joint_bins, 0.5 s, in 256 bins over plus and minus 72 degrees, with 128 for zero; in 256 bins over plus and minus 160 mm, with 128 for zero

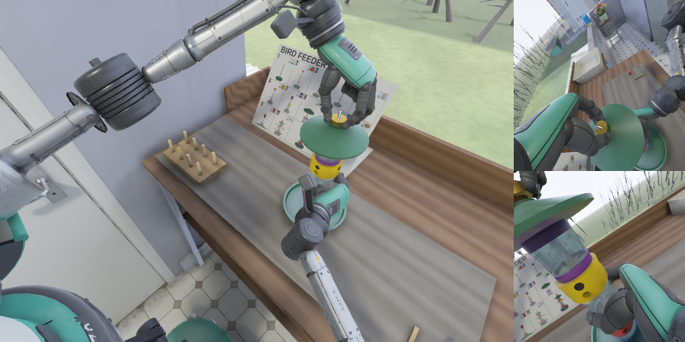R joints 51 33 -69 103 -8 -54 147, 592 1 1072, 58 71 -40, 78 -63 1, 42, tips 16 17 124, 24 72 125, 7 76 125, -11 44 56, -22 42 51. L joints 97 10 -64 46 99 -85 -40, 582 -8 1261, 0 0 -100, -21 98 0, 20, tips 19 -29 124, 21 -64 125, 7 -64 125, -10 -43 56, -22 -42 51. Torso joints 370. Base. Camera 200 -159 1538, 48 47 -74, 69 -73 -1

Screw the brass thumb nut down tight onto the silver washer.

128 128 128 128 128 128 128 71 128 128 128 128 128 128 128 128 128 128 128 128 128 128 128 127 138 123 149 119 139 161 65 130 164 146 128 107 136 129 112 135 128 128 128 128 128 128 127 128 128 128
